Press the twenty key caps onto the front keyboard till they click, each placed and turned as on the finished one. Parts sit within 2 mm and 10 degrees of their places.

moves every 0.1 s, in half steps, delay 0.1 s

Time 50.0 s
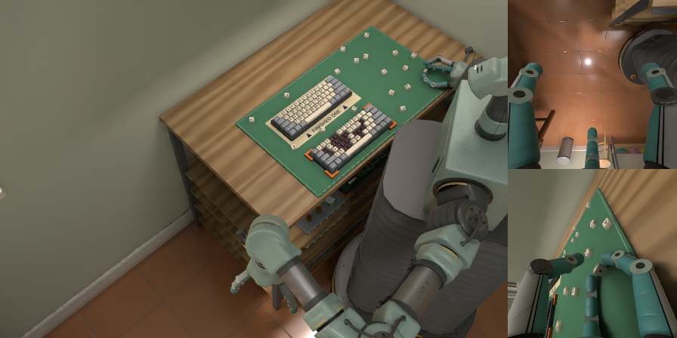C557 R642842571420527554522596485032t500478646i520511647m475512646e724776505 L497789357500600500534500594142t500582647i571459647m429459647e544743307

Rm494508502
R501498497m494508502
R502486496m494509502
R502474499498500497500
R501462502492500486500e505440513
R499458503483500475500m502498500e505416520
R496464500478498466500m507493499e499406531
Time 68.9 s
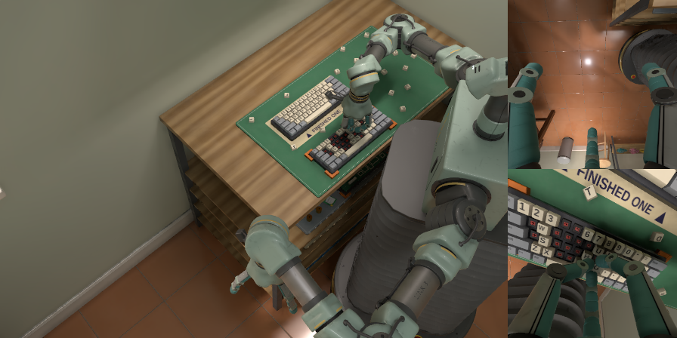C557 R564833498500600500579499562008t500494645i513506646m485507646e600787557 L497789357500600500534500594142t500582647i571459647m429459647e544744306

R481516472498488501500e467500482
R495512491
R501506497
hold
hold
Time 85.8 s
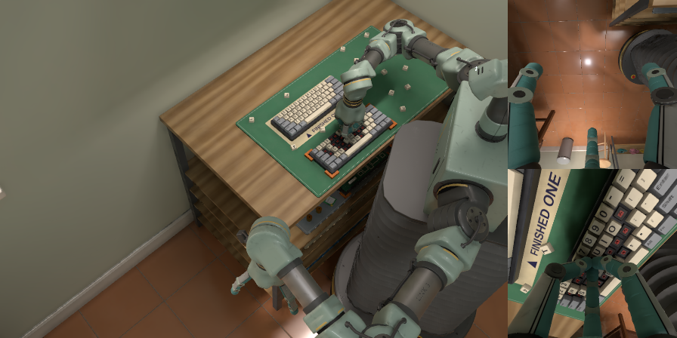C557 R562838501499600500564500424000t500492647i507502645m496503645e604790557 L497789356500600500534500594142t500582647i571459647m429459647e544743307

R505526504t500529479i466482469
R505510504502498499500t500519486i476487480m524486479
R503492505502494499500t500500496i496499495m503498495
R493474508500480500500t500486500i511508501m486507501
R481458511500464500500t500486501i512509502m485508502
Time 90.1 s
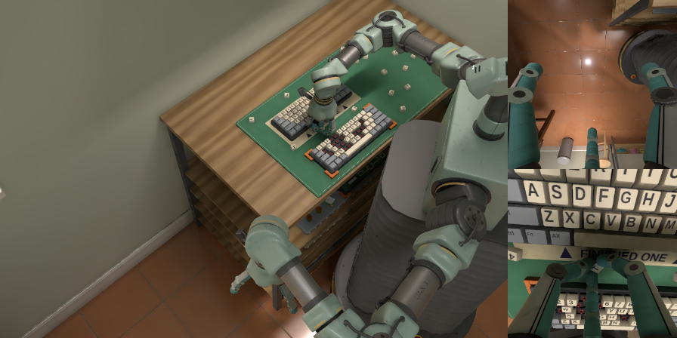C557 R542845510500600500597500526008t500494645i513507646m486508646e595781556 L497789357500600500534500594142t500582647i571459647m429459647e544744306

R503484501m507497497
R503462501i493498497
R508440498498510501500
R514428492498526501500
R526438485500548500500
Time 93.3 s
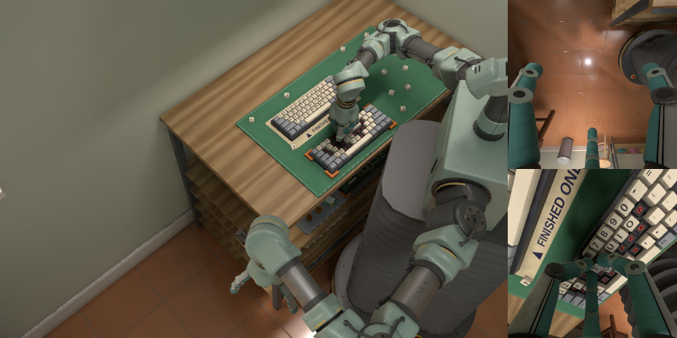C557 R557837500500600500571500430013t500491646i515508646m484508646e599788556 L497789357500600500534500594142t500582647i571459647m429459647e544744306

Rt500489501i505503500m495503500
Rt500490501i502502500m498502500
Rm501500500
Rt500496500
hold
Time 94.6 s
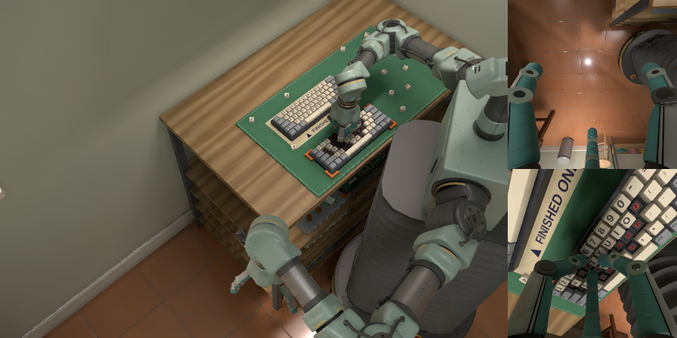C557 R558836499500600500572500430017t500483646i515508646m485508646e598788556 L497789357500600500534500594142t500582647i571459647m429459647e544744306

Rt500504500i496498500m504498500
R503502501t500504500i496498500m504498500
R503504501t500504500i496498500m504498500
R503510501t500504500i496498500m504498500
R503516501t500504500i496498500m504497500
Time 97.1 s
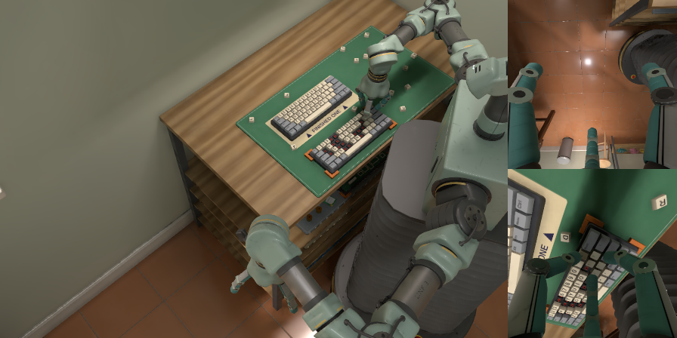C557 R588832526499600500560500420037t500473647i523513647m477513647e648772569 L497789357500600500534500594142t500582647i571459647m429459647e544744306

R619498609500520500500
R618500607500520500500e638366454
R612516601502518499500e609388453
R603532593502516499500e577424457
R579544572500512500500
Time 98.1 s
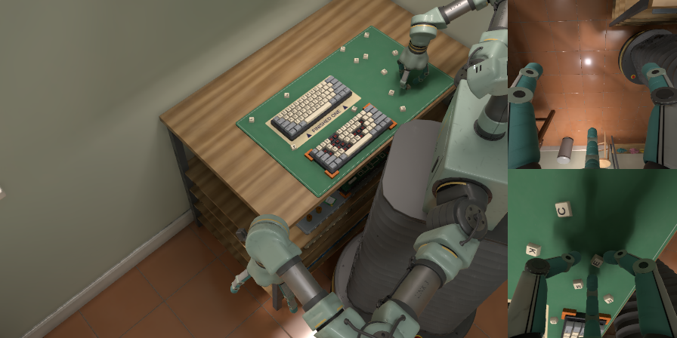C557 R622841557500600499544500410037t500473647i523513647m477513647e680743558 L497789357500600500534500594142t500582647i571459647m429459647e544744306

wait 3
R501498497
hold
hold
R499498498
hold
hold
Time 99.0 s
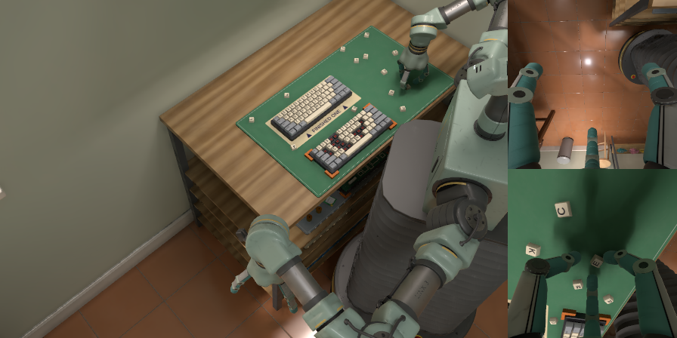C557 R621841557500600500544500410037t500473647i523513647m477513647e680743559 L497789357500600500534500594142t500582647i571459647m429459647e544744306

R502498499
R502506499t500505500i496498500m505497500
R502520499
R502524499t500506500i495498500m505497500
Rt500505500i495497500m505497500
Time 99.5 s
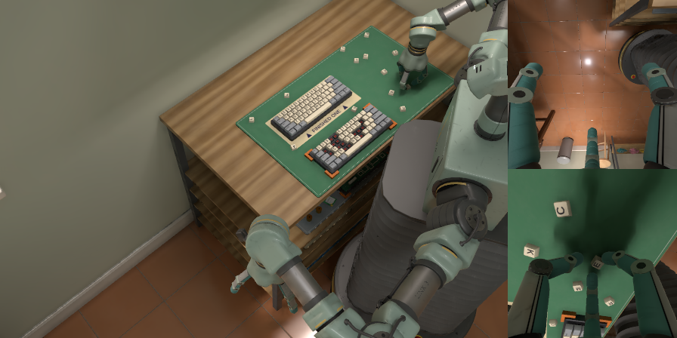C557 R621844557500600500544500410028t500478647i520512647m481511647e679744559 L497789357500600500534500594142t500582647i571459647m429459647e544744306

R502506499t500505500i496497500m505497500
Rt500505500i496497500m505497500
Rt500505500i495497500m506497500
Rt500505500i495497500m506497499
Rt500505500i495497500m506497499
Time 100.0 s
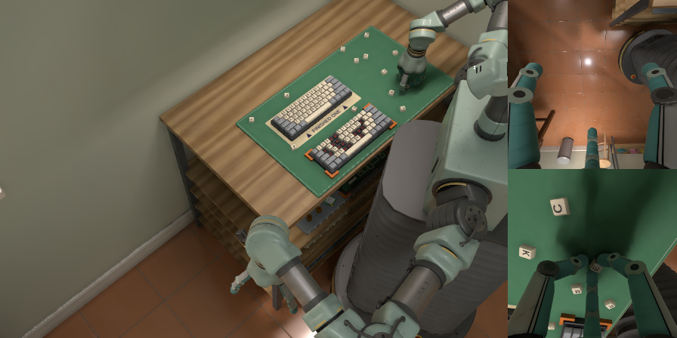C557 R621844556500600499544500410015t500486647i514508647m485509648e678745560 L497789357500600500534500594142t500582647i571459647m429459647e544744306

R505502504t500505500i499500500m502499499
Rt500505500i500501499
Rt500505500
Rt500506500
Rt500502498i494497498m507496497
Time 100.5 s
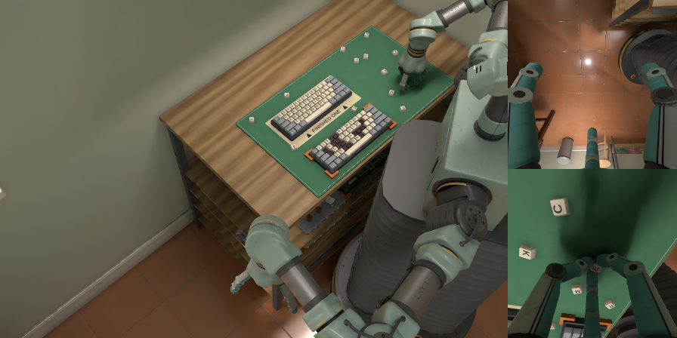C557 R621844557500600499544499410011t500494647i514508647m484509648e678745560 L497789357500600500534500594142t500582647i571459647m429459647e544744306

R504488502t500503497i490495496m510494495
R502466499i491495496
R488442488m509497497
R470428471501496502500i493498497
R445438449501494502500m508498497
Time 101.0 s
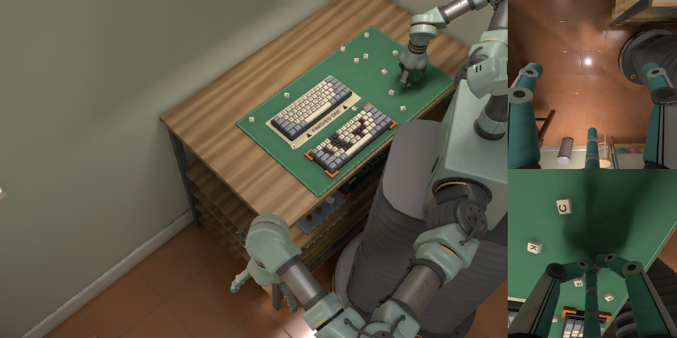C557 R619837555500600500544500410008t500494646i512505646m485507647e680742558 L497789357500600500534500594142t500582647i571459647m429459647e544744306

R420462426500490500500m508497496
R401486410499488498500
R390496402500488500500
R386498400500488500500
R387498397500488500500e335638527
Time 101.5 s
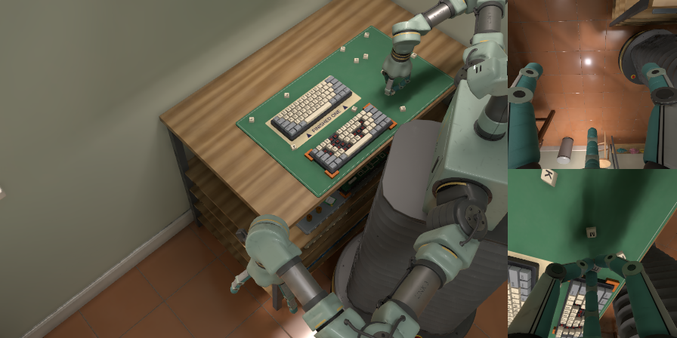C557 R598832537500600500551500414007t500494646i512506646m485507647e661762567 L497789357500600500534500594142t500582647i571459647m429459647e544744307

R389498396500488500500e320622510
R389496396500488500500
R387496397500488500500i492497497
R387496397500486500500
R387498397500486500500
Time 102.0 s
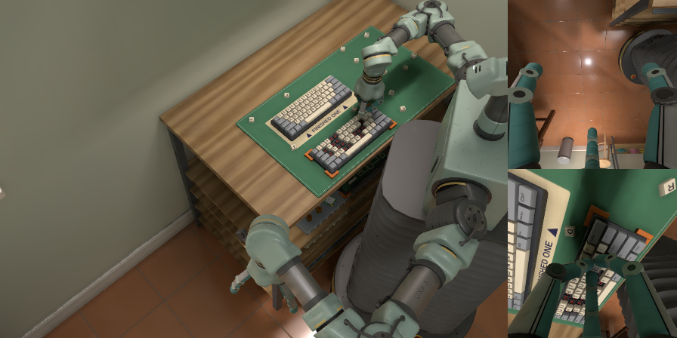C557 R573832515500600500559500419007t500494646i512505647m485507647e621783565 L497789357500600500534500594142t500582647i571459647m429459647e544744306

R388498399501488502500
R399502406501490502500e355506438
R415508422500490500500e386498444
R440512445498492501500t500502499
R466516469i492497496
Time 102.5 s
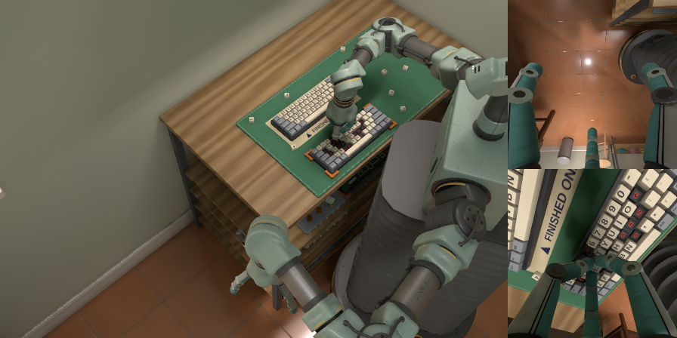C557 R552834496501600500566500424007t500494646i512505647m485507647e591785552 L497789357500600500534500594142t500582647i571459647m429459647e544744306

R487514486
hold
Ri492498496
hold
hold
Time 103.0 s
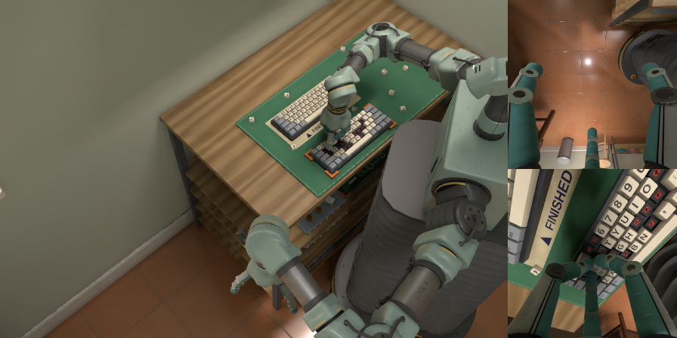C557 R550836494500600500566500425007t500493646i512505646m485507647e590787551 L497789357500600500534500594142t500582647i571459647m429459647e544744306

Rm508497497
hold
R504498502
R505498504
hold
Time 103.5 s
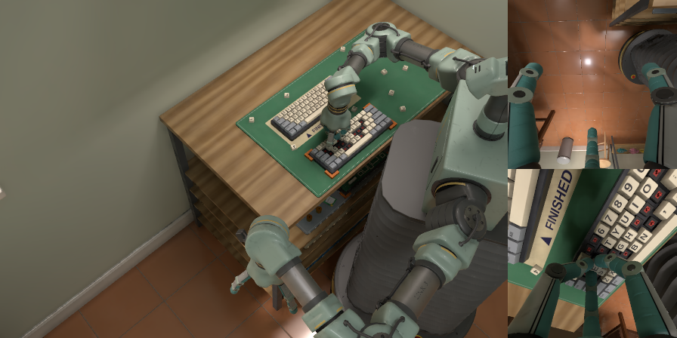C557 R550836494500600500566500425008t500493646i512505646m485506647e590787551 L497789357500600500534500594142t500582647i571459647m429459647e544744306

Rm508496496
hold
hold
R503502501500502500500m508497496
R503506501500504500500
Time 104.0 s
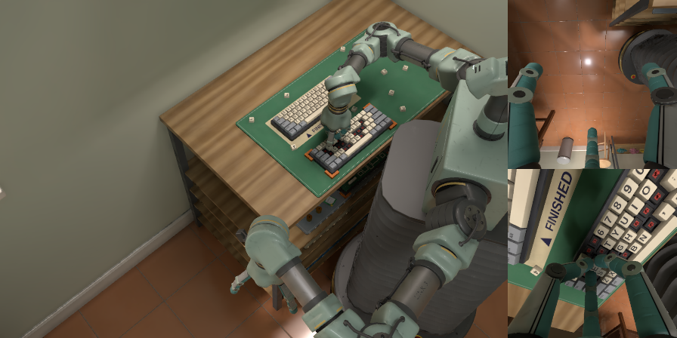C557 R550836494500600500566500425007t500493646i512505646m485506647e590787551 L497789357500600500534500594142t500582647i571459647m429459647e544744306

R503508501
R503508501500504500500
hold
hold
hold
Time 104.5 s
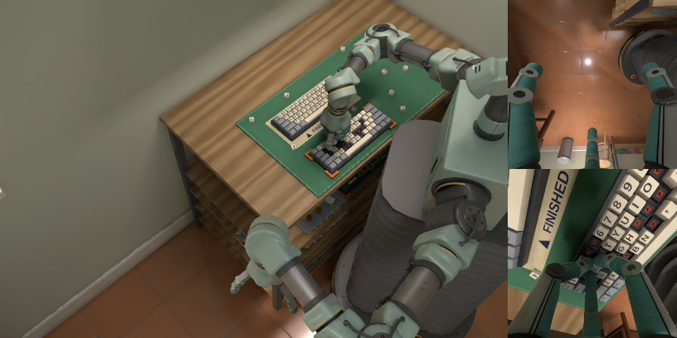C557 R550837494500600500564500423007t500493646i512505646m485506646e590788551 L497789357500600500534500594142t500582647i571459647m429459647e544744306

R503500501500498500500
R504500500500496500500
Ri492497496m508498497
hold
R503500501
hold
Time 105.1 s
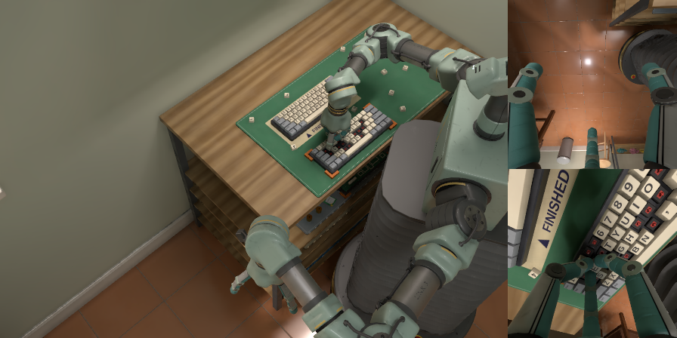C557 R551837494500600500565500424007t500493646i512505646m485505646e590788551 L497789357500600500534500594142t500582647i571459647m429459647e544744306

hold
Rt500501499i496498498m504499499
Rt500499500i499500500m500499500
Rt500499500i501501500m499501500
Rt500498500i502502500m497502500
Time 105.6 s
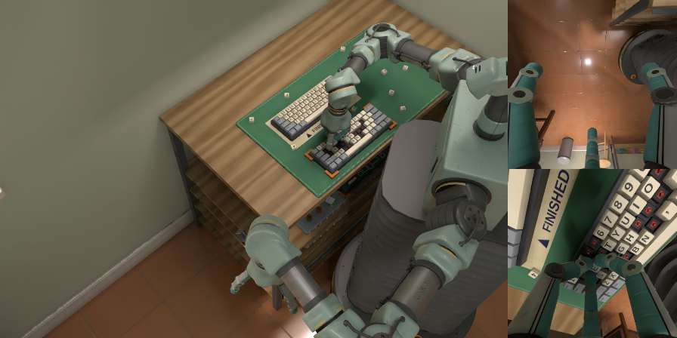C557 R551837494500600500565500424009t500492646i513505647m485505646e590788551 L497789357500600500534500594142t500582647i571459647m429459647e544744306

Rt500496500i503502500m496503500
Rt500488500i506505499m492505500
Rt500486501i505505500m492507501
Rt500486501i502503500m493507501
Rt500490501m495507501
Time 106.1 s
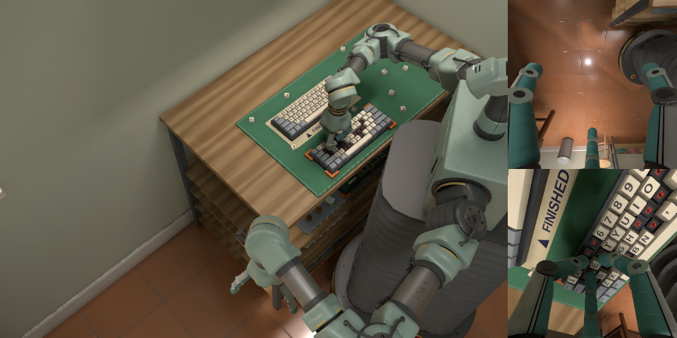C557 R551837494500600500565500424026t500480646i519510646m479510646e590788551 L497789357500600500534500594142t500582647i571459647m429459647e544744306

Rt500499500
Rt500503500m497504501
Rt500504500
Rt500503500m499503501
Rm499502502
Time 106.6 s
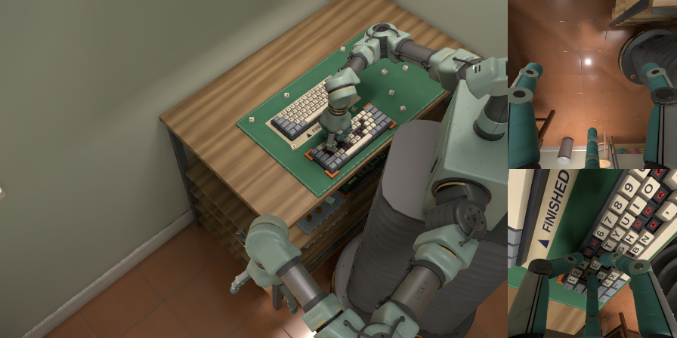C557 R551837494500600500565500424030t500478646i518510646m476514646e590788551 L497789357500600500534500594142t500582647i571459647m429459647e544744306

hold
Rm500501502
hold
hold
Rm500501501
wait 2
R507496496t500504500i496498500m505497500
R511492491m505496499
R511492491t500505500i496498500m506496499
Rt500505500i496498500m505496499
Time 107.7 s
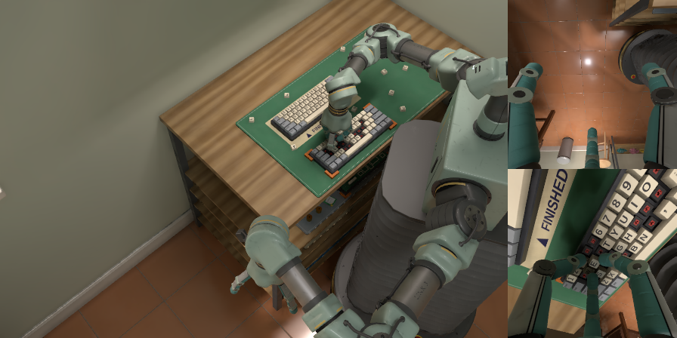C557 R551837493500600500565500424021t500483646i515509646m481511647e590788551 L497789357500600500534500594142t500582647i571459647m429459647e544744306

Rt500504500i496498500m504497500
Rt500505500i496498500m504498500
R503500501t500505500i496498500m504498500
R502504499t500505500i496498500m504498500
R502510499t500505500i496498500m504498500
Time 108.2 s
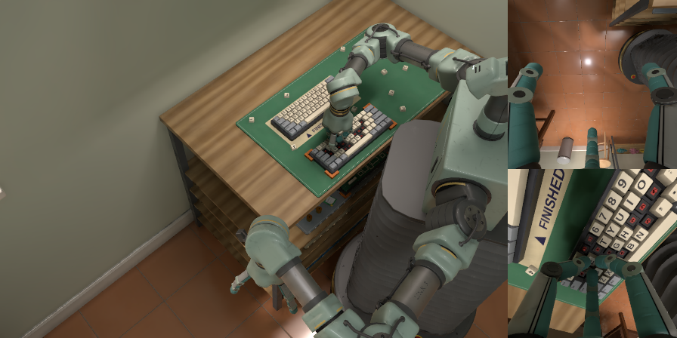C557 R552836492500600500565500424008t500490646i510506647m487507647e590788550 L497789357500600500534500594142t500582647i571459647m429459647e544744306

R503518501t500505500i496498500m504498500
R501524502i496498500m504497500
R501534502t500500499i496497500m502499500e507514500
R501536502t500500499m500500499
Rt500513493i487493492m514492492
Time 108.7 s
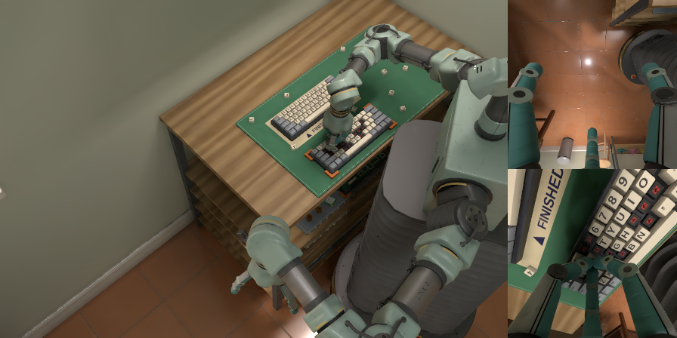C557 R552837492499600500565500424002t500491647i508504646m490505647e590788551 L498789356500600500534500594142t500582647i571459647m429459647e544744306

Rt500525485i474486480m527486480
Rt500532477i467482468m535480468
R506532503501500497500t500530478i470482470
R509528504t500529480i471482472m531478471
R509512504t500518487i481487482m522483481
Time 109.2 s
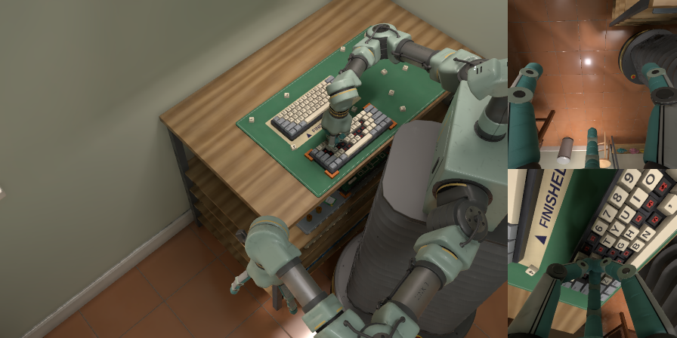C557 R551838492498600500565501424000t500495646i503504644m494508645e590788551 L497789357500600500534500594142t500582647i571459647m429459647e544744307

R502494503t500496497i502499497m501496496
R484476505500498496500t500483500i518509502m485505501
R458460508t500480501i519510503m482507502
R426460508500496500500t500484503m485507504
R403476508500494500500
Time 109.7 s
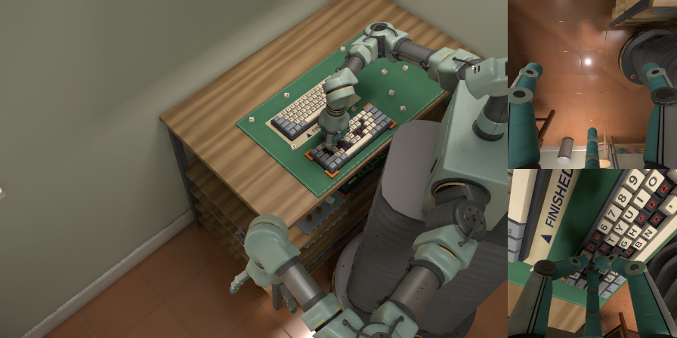C557 R546834493500600500566500425028t500477646i518511646m481512645e585784549 L497789357500600500534500594142t500582647i571459647m429459647e544744306

R385492509501494502500
R383502510501494502500t500499500
R398516511501496502500
R422534509500496500500
R452544505
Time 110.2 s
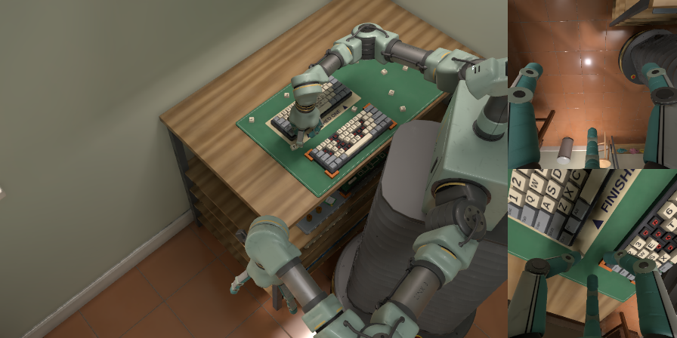C557 R523834495501600500569500428037t500473647i523513646m477513647e574781541 L497789357500600500534500594142t500582647i571459647m429459647e544744306

R476542502
R492526502
hold
R503502501
hold
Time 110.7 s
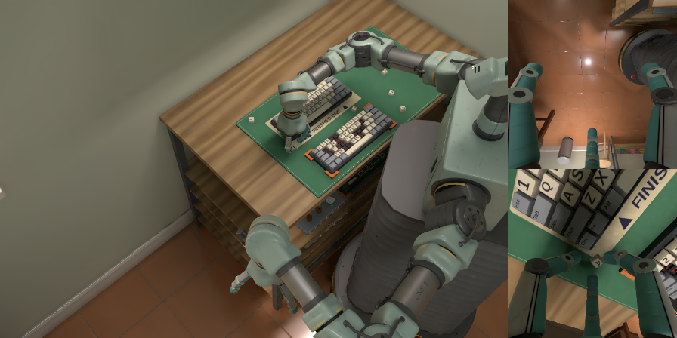C557 R518841495501600500570500428037t500473647i523513646m477513647e573784538 L497789357500600500534500594142t500582647i571459647m429459647e544744306

hold
R503512501501488502500t500505500i496498500m505497500
R503524501499480503500
R503524501500480500500t500505500i496498500m505497500
R501512502500490500500t500505500i496498500m505497500
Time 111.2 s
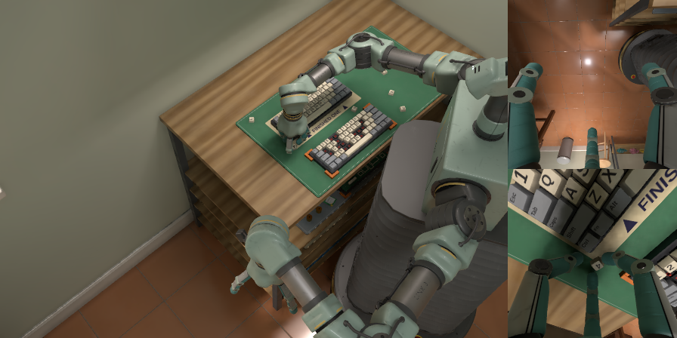C557 R518844495500600500575500434028t500478647i520511646m481511647e574785538 L497789357500600500534500594142t500582647i571459647m429459647e544744306

Rt500505500i496498500m505497500
Rt500505500i496498500m505497500
Rt500505500i496498500m505496499
Rt500505500i496497500m506496499
Rt500505500i496497500m506496499
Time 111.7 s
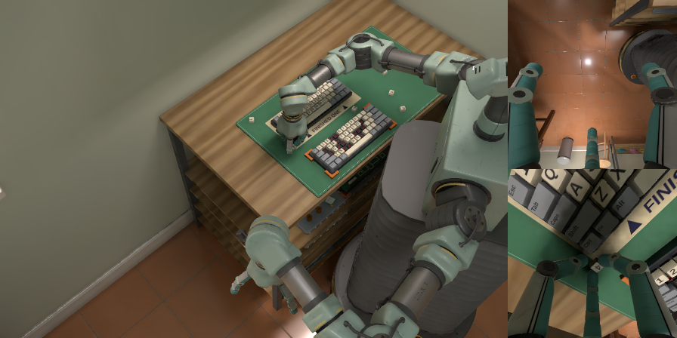C557 R517844495500600500577500436016t500485647i515509647m485509647e573785538 L497789357500600500534500594142t500582647i571459647m429459647e544744306

Rt500505500i501500500m501499499
Rt500505500i501501500
R504502502t500505499
Rt500505500i500501500
R505496501t500501499i497499499m503499499
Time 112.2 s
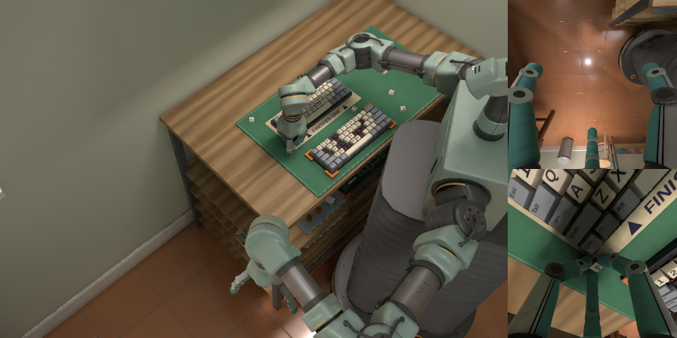C557 R517845495500600500576500435011t500493647i515508647m485508647e573785538 L497789357500600500534500594142t500582647i571459647m429459647e544744306

R505476501500498500500t500503498i493497497m507496497
R507452500500494500500t500504497i492496496m508496496
R509432499500482500500m507496497
R516430500500466500500i493497497
R524450502500444500500
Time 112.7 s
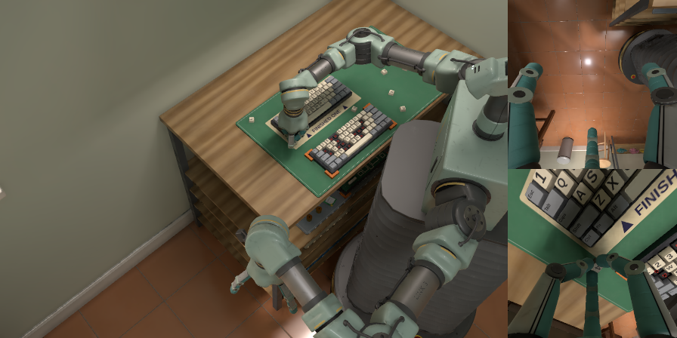C557 R518837495500600501580500440008t500494646i514507646m487507646e573781539 L497789357500600500534500594142t500582647i571459647m429459647e544744306

R532474502500424500500e511474519
R537492504499412498500
R538496501497408499500
R540498502499406498500
R540498502500406500500
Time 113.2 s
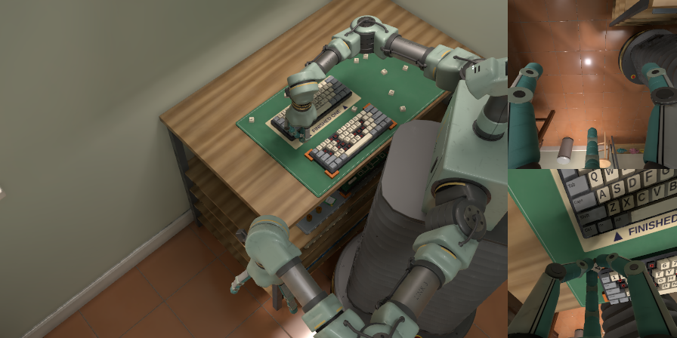C557 R526832495500600500600500502008t500494646i514507646m487507646e576773544 L497789357500600500534500594142t500582647i571459647m429459647e544744306

R540498502500404500500
R539498503498406501500
R538498501498406501500
R539498503500406500500
R540498502500404500500
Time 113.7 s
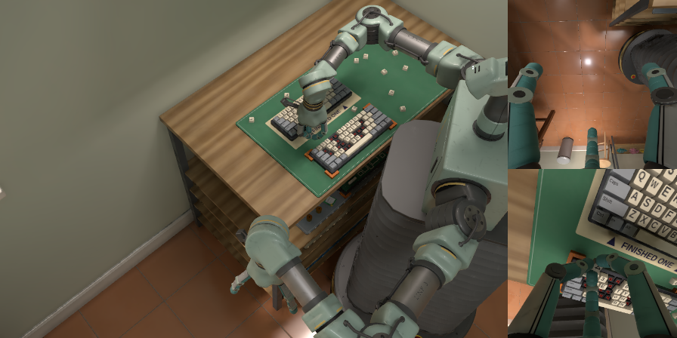C557 R534833495499600500574500567008t500494646i514507646m487507646e580767549 L497789357500600500534500594142t500582647i571459647m429459647e544744306

R540498502500404500500
R539496503500406500500
R539496503500406500500
R539498503499406498500
R540498502499406498500e512484509
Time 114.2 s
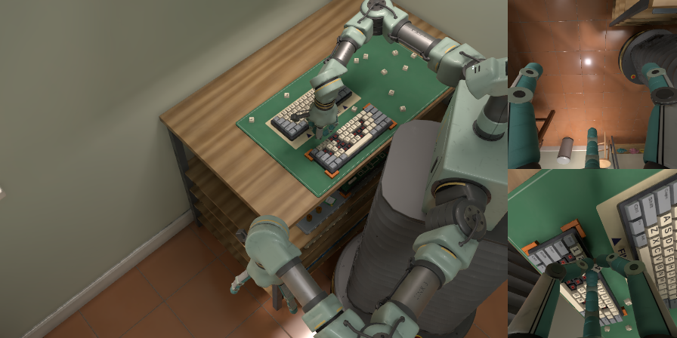C557 R542832496500600500511500599008t500494646i514507646m487507646e583762552 L497789357500600500534500594142t500582647i571459647m429459647e544744306

R538498501500404500500
R538498501500406500500
R536504502500410500500
R534512503500420500500
R527516503500438500500
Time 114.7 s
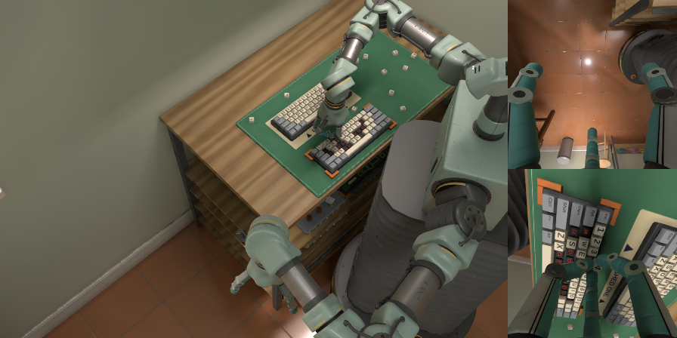C557 R549833496500600500445499584008t500494646i514507646m487507646e586758554 L497789357500600500534500594142t500582647i571459647m429459647e544744306

R520516502500458500500
R512512500500478500500
hold
hold
R503498501
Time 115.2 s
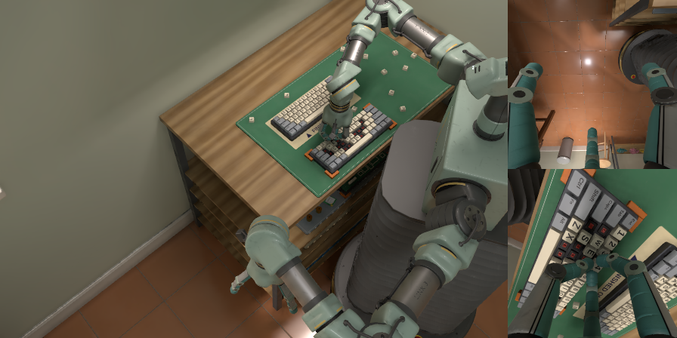C557 R552836496499600500430499572008t500494646i514507646m487507646e586758554 L497789357500600500534500594142t500582647i571459647m429459647e544744306

Rt500503499i494496497m508497496
hold
R502500503
R502504503500502500500
R501506502i493498497m506497497
R503506501
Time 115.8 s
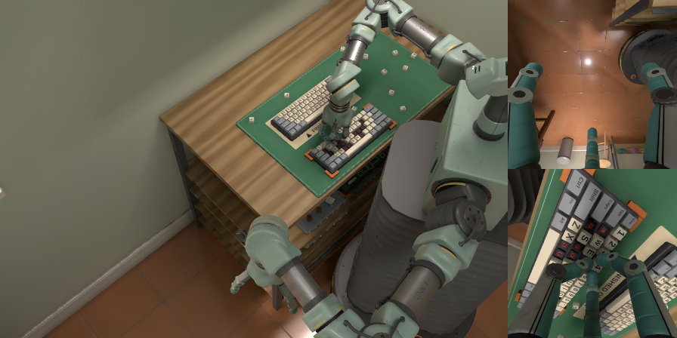C557 R552837496500600500431499572008t500493646i514506646m487507646e586759554 L497789357500600500534500594142t500582647i571459647m429459647e544744306

hold
hold
hold
Rt500502499i494499498m505498498
Rt500501499i498500499m502499499
Rt500499500i501500500m499500500
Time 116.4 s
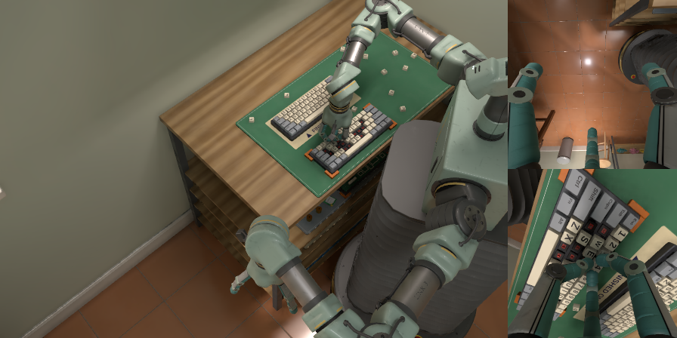C557 R552837496500600500431500572008t500493646i514506646m487507646e586759554 L497789357500600500534500594142t500582647i571459647m429459647e544744306

Rt500498500i502501500m498501500
Rt500496500i503501500m497502500
Rt500495500i504502500m497502500
Rt500489500i506504500m495503500
Rt500490500i503504500m497502500
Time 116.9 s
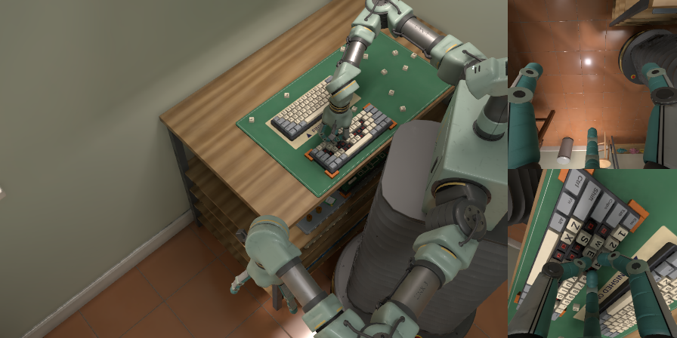C557 R552837496500600500431499572017t500488646i518508646m483509646e586759554 L497789357500600500534500594142t500582647i571459647m429459647e544744306

Rm499501500
Ri498501500
hold
hold
R497492506t500504501i497498501m503498501
R492488509
